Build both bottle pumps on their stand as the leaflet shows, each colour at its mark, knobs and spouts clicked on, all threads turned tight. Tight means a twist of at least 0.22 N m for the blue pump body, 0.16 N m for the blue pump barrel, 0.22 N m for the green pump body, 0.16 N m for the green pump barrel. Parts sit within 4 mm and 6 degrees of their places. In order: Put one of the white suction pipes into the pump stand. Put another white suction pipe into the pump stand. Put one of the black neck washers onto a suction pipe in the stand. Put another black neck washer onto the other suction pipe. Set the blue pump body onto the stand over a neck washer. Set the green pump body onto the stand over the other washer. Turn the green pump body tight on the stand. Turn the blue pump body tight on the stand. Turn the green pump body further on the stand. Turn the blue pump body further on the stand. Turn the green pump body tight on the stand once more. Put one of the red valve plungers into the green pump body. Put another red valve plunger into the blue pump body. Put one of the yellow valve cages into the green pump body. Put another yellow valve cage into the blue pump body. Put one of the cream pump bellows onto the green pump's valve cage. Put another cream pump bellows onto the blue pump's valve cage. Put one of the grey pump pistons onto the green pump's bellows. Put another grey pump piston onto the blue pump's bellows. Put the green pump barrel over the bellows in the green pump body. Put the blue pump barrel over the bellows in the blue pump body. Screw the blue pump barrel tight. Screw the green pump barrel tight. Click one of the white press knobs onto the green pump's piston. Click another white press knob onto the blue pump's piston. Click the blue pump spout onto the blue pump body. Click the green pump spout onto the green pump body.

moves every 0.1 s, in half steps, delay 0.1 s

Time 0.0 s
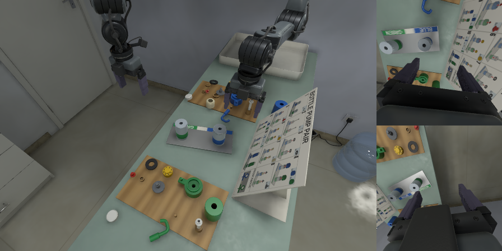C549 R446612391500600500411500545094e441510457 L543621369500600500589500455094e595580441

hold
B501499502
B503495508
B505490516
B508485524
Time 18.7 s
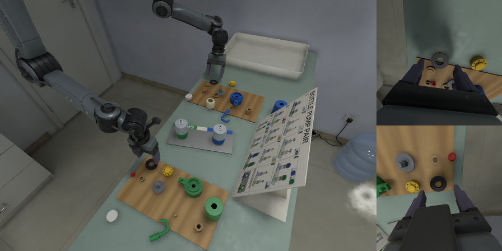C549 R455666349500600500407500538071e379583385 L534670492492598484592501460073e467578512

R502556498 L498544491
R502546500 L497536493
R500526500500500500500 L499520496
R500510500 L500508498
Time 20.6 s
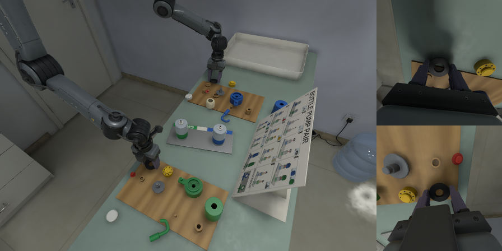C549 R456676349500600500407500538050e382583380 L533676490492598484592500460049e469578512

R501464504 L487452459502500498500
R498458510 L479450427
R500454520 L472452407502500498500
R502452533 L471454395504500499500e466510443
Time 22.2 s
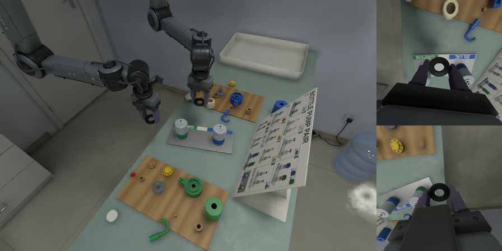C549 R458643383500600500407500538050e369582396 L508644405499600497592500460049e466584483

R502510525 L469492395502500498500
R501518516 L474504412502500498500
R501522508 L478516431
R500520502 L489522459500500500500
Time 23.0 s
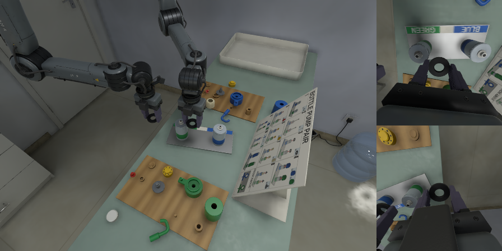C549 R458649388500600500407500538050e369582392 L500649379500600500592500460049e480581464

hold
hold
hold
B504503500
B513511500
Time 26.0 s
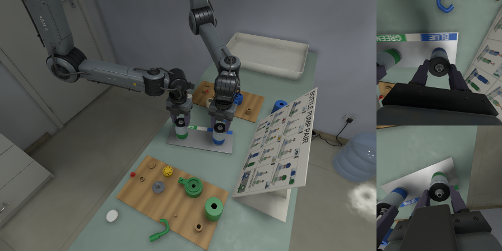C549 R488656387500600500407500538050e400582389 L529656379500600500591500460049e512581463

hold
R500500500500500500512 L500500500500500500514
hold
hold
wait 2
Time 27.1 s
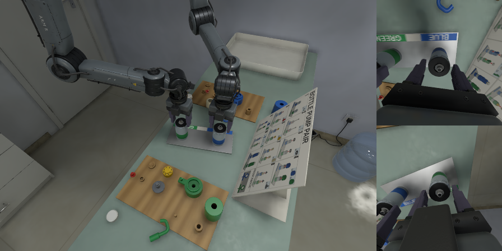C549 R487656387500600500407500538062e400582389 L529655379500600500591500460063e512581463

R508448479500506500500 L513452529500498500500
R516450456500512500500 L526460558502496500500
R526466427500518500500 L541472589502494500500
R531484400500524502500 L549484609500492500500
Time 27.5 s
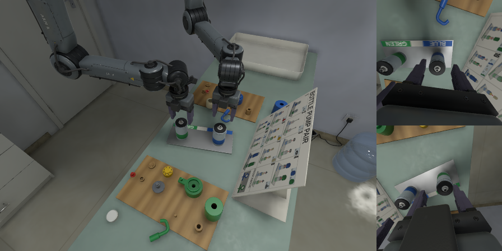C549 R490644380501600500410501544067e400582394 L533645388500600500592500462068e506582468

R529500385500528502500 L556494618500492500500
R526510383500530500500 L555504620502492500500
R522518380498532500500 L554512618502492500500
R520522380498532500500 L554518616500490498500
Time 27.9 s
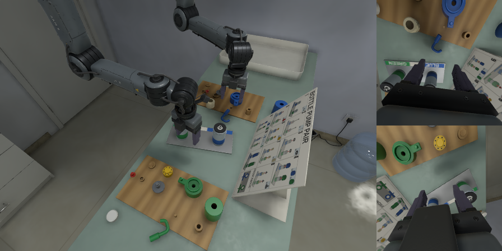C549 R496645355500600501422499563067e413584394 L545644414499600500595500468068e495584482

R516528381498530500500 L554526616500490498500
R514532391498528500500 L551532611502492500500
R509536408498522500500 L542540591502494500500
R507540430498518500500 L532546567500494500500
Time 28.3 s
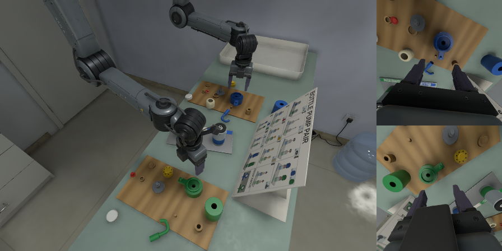C549 R499651333500600501436499577067e425583383 L556650436500600500596500473068e491583490

R503540460e517492462 L519544542
R501532484 L507536518
R497518493 L499520504
hold
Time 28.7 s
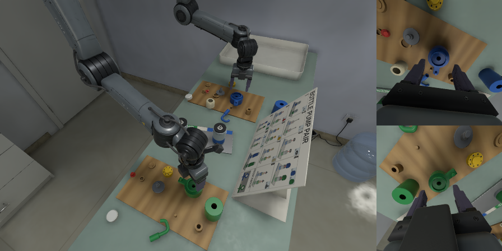C549 R500659322500600500443500582067e430581375 L560660446500600500597500476068e495582497

hold
L500500498
R500502500500502500500 L500502498
R500512500 L500512498
R502524500500504500500 L498524500
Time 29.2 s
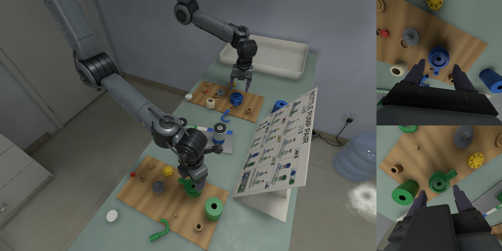C549 R500660322500600500443500582067e430581375 L560660446500600500597500476068e496582498

R500538500500504500500 L498538502
R500546500500504500500 L498546500
R500538500 L500536500
R500522500 L502520500
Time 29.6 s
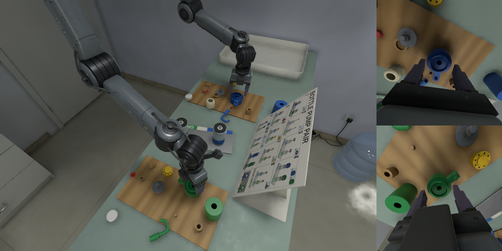C549 R500666322500600500445500584067e433580373 L560666446500600500597500476068e501581501

R500510500 L500508500
hold
L500500500
R500500500500500500465 L502500500500500498464
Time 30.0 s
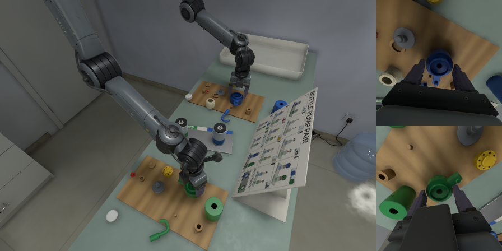C549 R500671322500600500446500584067e434579372 L560671446500600500597500476068e502581502

hold
hold
hold
hold
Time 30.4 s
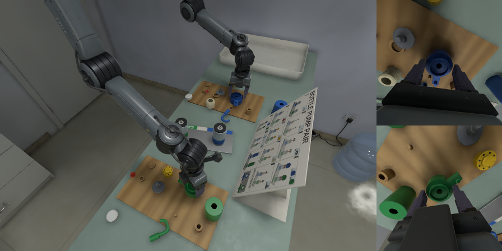C549 R500671322500600500446500584064e434579372 L560671446501600500597499476065e502581503

hold
hold
hold
R500480502500498500500 L500486500
R500460502500494500500 L500472500500498500500
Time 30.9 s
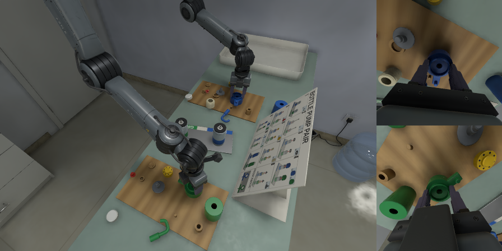C549 R500671322500600500446500584049e434579372 L560671446500600500597499476050e502581503

R497462506500482500500 L496472499500492502500
R496470509500468500500 L494480499500484502500
R492474519500458500500 L490484498500476500500
R491474525502452500500 L486486499502470500500
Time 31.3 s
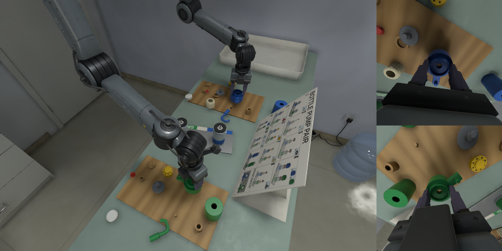C549 R499663324500600500434500575049e430581375 L559665446500600499598500482050e498582501

R486476532502448500500 L482486497502466500500
R486474534500442500500 L480486496500462500500
R485474540500436500500e471504513 L474486497500456500500
R484476544500432500500 L472484495500452498500
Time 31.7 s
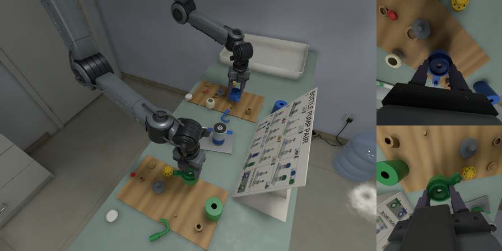C549 R497657330500600500410500543049e424582378 L556662446500600500600500508050e491582499

R484476544502426500500 L469482490500450498500
R483478546502422500500 L467480492500448500500
R484480544500420500500 L467480490500444500500
R482480543500416500500 L464482487500442500500
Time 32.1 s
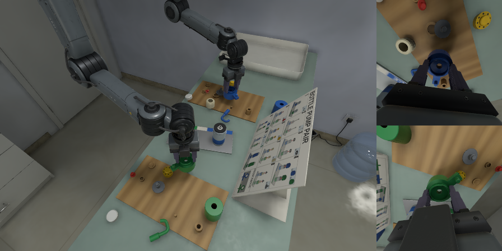C549 R493652341500600500401500487049e418583382 L549658444500600500589500546050e483580500

R481480545502412502500 L466482488500440500500
R483482546502410502500 L466482488500438500500
R485482546500408500500 L468482486500436500500
R483484546500406500500e494500544 L466480486500434500500
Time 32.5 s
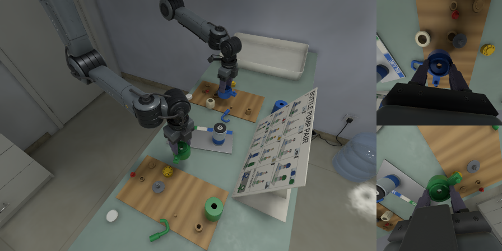C549 R489647351500600500431500427049e417584388 L541654441500600500558500582050e478578503

R481484545500404502500e491500551 L466480486500434500500
R483484548502404502500e485496550 L466482486500434500500
R483484546500402500500e478494545 L468482484500432500500
R481484547500400500500e477496538 L469482482500432500500
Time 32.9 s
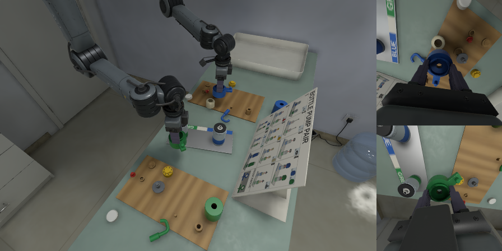C549 R485643361500600500498500400049e414583398 L534650438500600500510500600050e478577507

R481486547500400500500e477494536 L469482482500432500500
R483486548500402500500e477494534 L469482482500432500500
R483486546500404500500e474494530 L469482482500432500500
R483488548500404500500e471492525 L469482482500432500500
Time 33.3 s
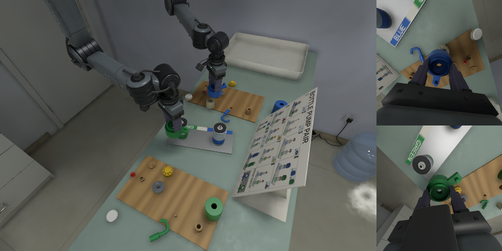C549 R481640371500600500568500427049e409582407 L526646434500600500458500591050e484577510

R481488547500406500500e470492521 L469482480500434500500
R481488545500408500500e468490517 L469482478500436500500
R481490547500410500500e467490512 L471484480500438500500
R481490547500412500500e464492506 L473486481500440500500
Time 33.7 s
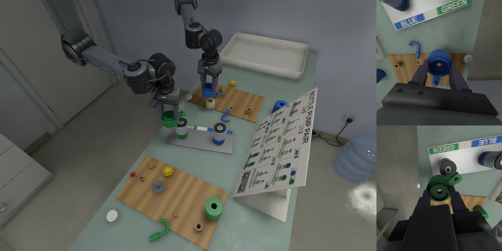C549 R477637382500600500600500492049e402580411 L519642430500600500418500558050e495578511

R481492547500416500500e468492506 L475486481500442500500
R483492548502420500500e469492500 L477488482500444502500
R483494548502424500500e469494494 L479490484500446502500
R481496545500428500500e472496489 L479492484500450500500
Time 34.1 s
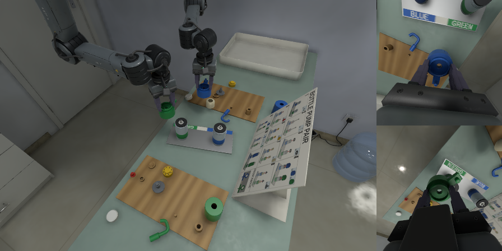C549 R473635393500600500584500554049e394578412 L514639426500600500401500516050e506579508

R484498542500432500500e475498481 L484494485500454498500
R487502538500436500500e481498482 L484494487500456500500
R486504534500442500500e486500479 L484498489500462502500
R489508528502448500500e487500473 L488502490500466500500
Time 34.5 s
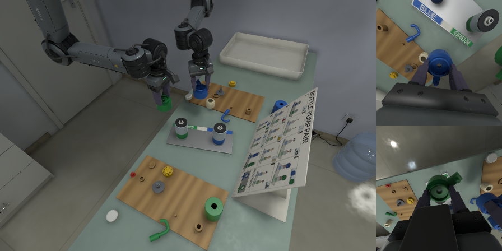C549 R470635401500600500550500587049e389578408 L510637423501600500401501483050e514580503

R492512523502456500500 L492506490500470500500
R495516515500462500500 L495508493500476500500
R496520509500474500500 L496514497500486500500
R499520504500486500500 L500516500500494500500
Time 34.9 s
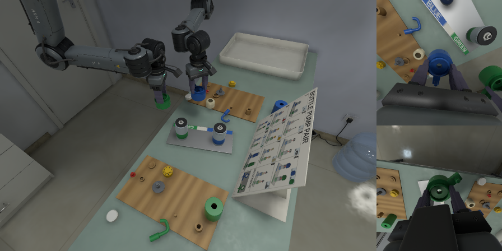C549 R467638408500600500510500599049e387578401 L507639421500600500410500457050e514580500

R498514500 L500510500
hold
hold
hold
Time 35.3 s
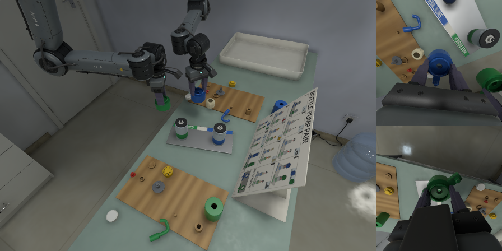C549 R467641408500600500504500600049e388579395 L507641421500600500411500454050e510581500

B500500499
B503502492
B510507480
B518512466
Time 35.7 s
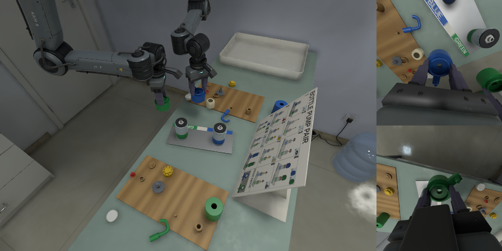C549 R467641408500600500505500600049e388579396 L507641420500600500410500455050e511581499

L506498499 B524515453
B529518442
B533520434
B535522430
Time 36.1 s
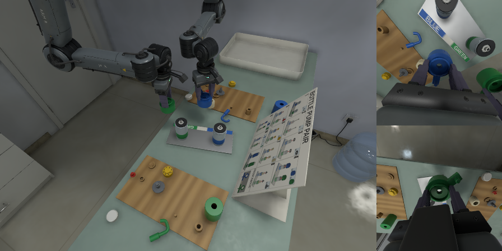C549 R473641403500600500519500598049e394579402 L515641410500600500405500468050e530581488

B535522430
B534521432
B532519436
B528517444
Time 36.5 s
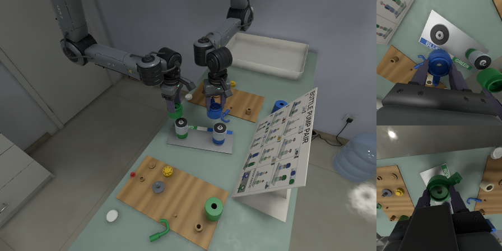C549 R483641395500600500539500592049e404579411 L525641392500600500401500489050e555581465

B523514455
B516511468
B509506481
hold
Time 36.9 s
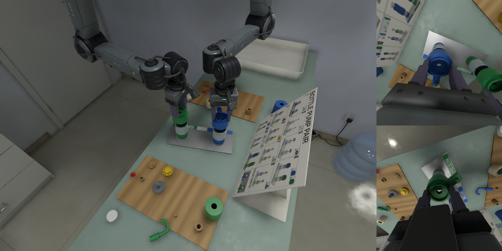C549 R487641388500600500552500585049e412579415 L529641379500600500400500504050e569581447

hold
hold
hold
hold
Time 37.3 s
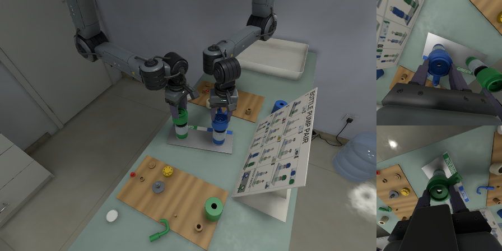C549 R487641387500600500553500585049e412579415 L528641379500600500400500505050e570581446

hold
hold
R500504500 L502504500
R502510500 L502510500
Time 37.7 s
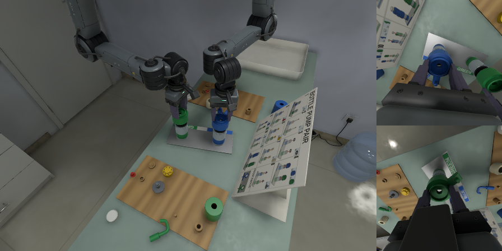C549 R487641387500600500553500585049e413579415 L528641378500600500400500505050e570581446

R502516500e481502460 L500516500
R502522500e477500447 L500522500
R500524502e482500446 L500524500
R500522500e486500453 L500522500
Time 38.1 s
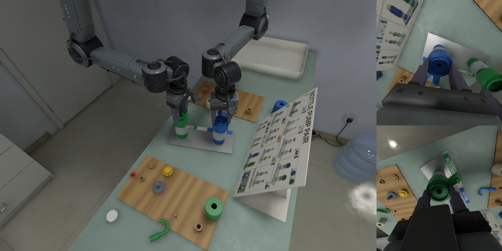C549 R488645388500600499553501585049e409579407 L529645378500600500400500505050e563582449

R500516500 L502516500
R498510500 L502510502
hold
hold
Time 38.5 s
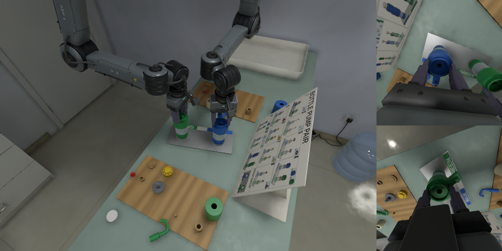C549 R487648387500600500553500585049e407579400 L529648378500600500400500505050e556582453

R502504502500522500500 L500506500500522500500
R502504502500548500500 L500506500500550500500
R502504502500574500500 L500506500500576500500
R502504502500596500500 L500506500500596500500
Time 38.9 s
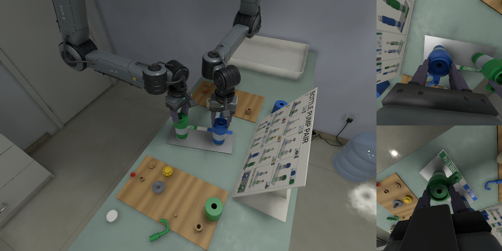C549 R487648387500600499573501569049e406579401 L529648378500600500405500530050e557581454

R504504503500606500500 L500506500500606500500
R504504501500608498500 L502506500500608500500
R504504501500606498500 L502506500500606500500
R504504501500606498500 L502506500500606500500
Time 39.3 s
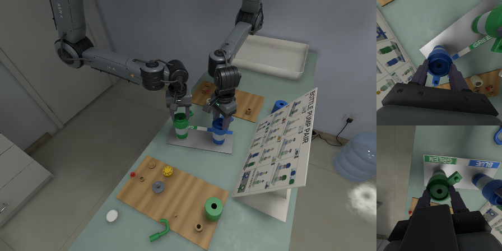C549 R487648387499600499600501496049e403578403 L529648378500600500455500589050e560580458

R504504499500606498500 L502504500500608500500
R504504499500608498500 L502504500500608500500
R504504499500608498500 L502504500500606500500
R505504497500608498500 L502504498500606500500
